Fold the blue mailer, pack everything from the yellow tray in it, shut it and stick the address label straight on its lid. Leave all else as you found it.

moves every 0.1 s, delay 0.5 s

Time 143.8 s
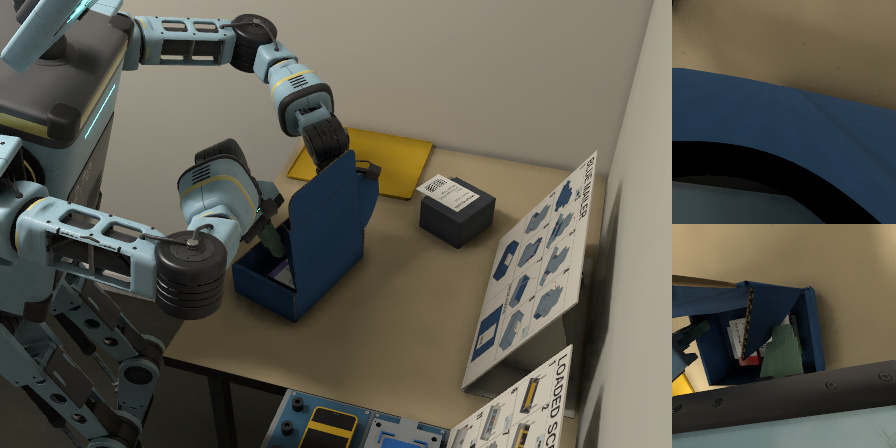C539 R477750530541591497447521418000e453692453 L510771566525595482441500419009e457700640

R498500500501499500500
R486500503504499500500
R476501500506499500500
R472501495508498501500
R474501490510498503500
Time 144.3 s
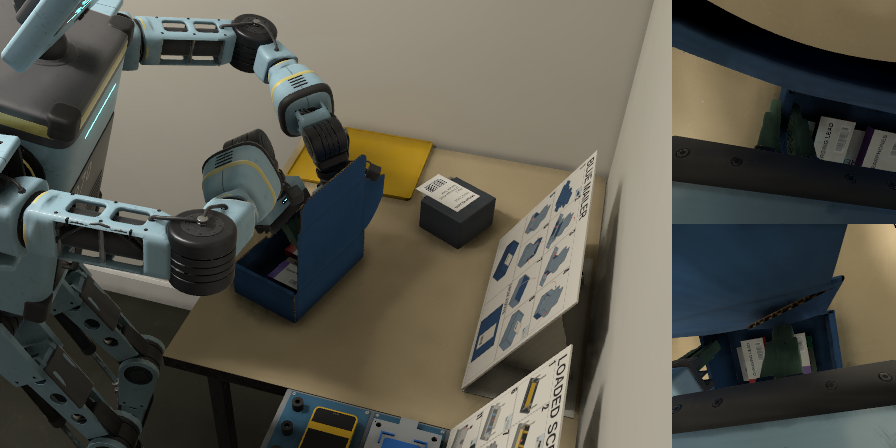C539 R488750531542590487445513417000e456690463 L510771566525595482442500419009e457700640

R481501487509498504500
R490501491506499503500
hold
hold
hold
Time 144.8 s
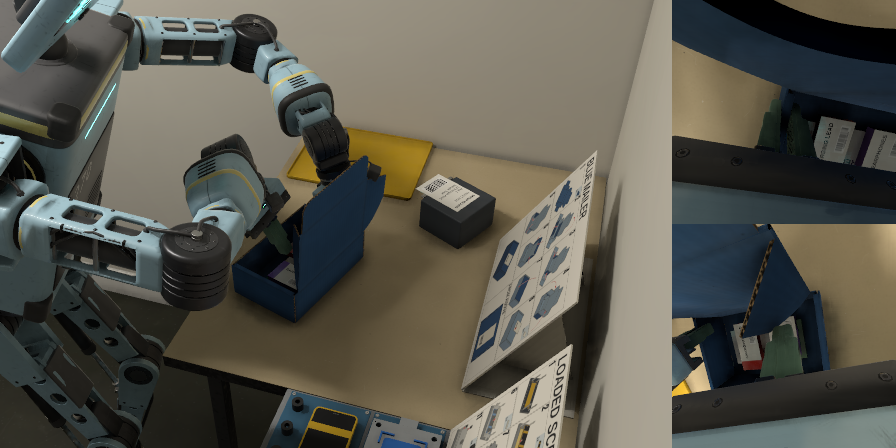C539 R477750530541591497447521418000e454691457 L510771566525595482442500419009e457700640

hold
hold
hold
R503501500
hold
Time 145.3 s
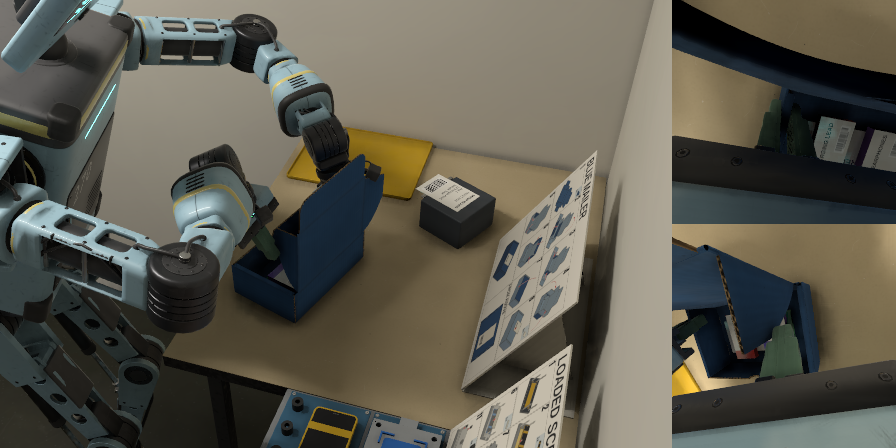C539 R473750527538592504447526419000e451693448 L510771566525595482442500419009e457700640

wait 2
L501501500
hold
L501501500500500500500
hold
R500500500 L500501500
R498501499499500501500 L500501500500500500521
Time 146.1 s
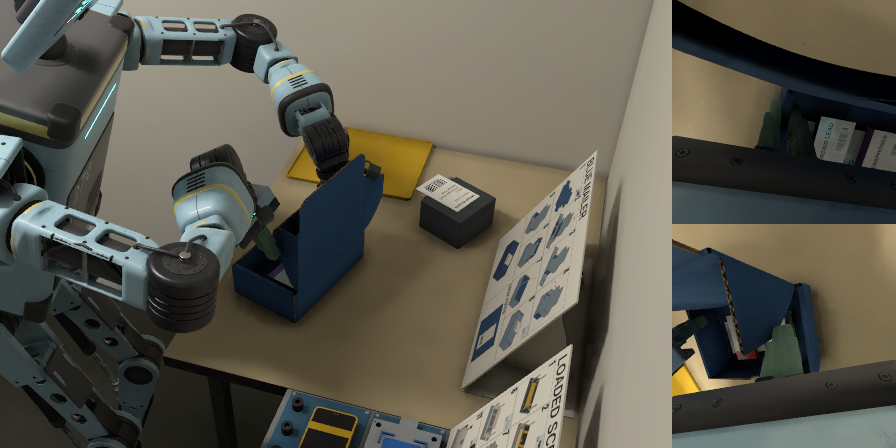C539 R474750527538592504447526419000e451693448 L510771566526595482442500419009e457700640

R489503495497500503500
R481506493495501505536 L499497501500500502500
R479510495495502506500 L494483505499500507500
R482514500494501507500 L492468512497501513500
R489518507494501507500 L500465522496502515500
